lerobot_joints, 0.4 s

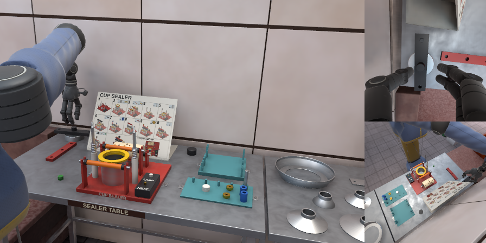R joints 102 -17 -134 39 -67 44 -33, 968 189 119, -2 0 -100, -100 -6 2, 54, tips 0 -39 176, 15 38 178, -15 37 178. Torso joints 611. Base. Camera -452 -701 659, 93 20 -32, 22 -97 4
{"j1.pos": 101.7, "j2.pos": -16.9, "j3.pos": -133.8, "j4.pos": 38.7, "j5.pos": -66.5, "j6.pos": 43.6, "j7.pos": -33.3, "grip.pos": 36, "thumb_x.pos": 0.0, "thumb_y.pos": -39.2, "thumb_z.pos": 176.5, "index_x.pos": 15.2, "index_y.pos": 38.0, "index_z.pos": 178.4, "middle_x.pos": -15.2, "middle_y.pos": 37.4, "middle_z.pos": 177.9, "t1.pos": 610.8, "forward.pos": 0.0, "left.pos": 0.0, "turn_left.pos": 0.0}

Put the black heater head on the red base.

{"j1.pos": 99.1, "j2.pos": -20.3, "j3.pos": -138.1, "j4.pos": 32.0, "j5.pos": -65.6, "j6.pos": 46.7, "j7.pos": -34.4, "grip.pos": 36, "thumb_x.pos": 0.0, "thumb_y.pos": -39.3, "thumb_z.pos": 176.5, "index_x.pos": 15.2, "index_y.pos": 38.2, "index_z.pos": 177.5, "middle_x.pos": -15.2, "middle_y.pos": 37.5, "middle_z.pos": 177.8, "t1.pos": 611.0, "forward.pos": 0.0, "left.pos": 0.0, "turn_left.pos": 0.0}
